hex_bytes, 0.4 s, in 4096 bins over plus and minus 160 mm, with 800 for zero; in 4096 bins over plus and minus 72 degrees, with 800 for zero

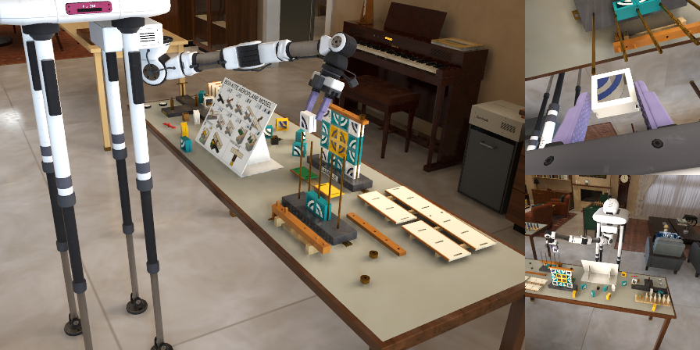R 169 547 1618, -36 91 -20, 48 0 -88, 53. Base. Camera 883, 1 43 90, 100 -2 0

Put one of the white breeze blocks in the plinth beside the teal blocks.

8198048318008008009A4800800800
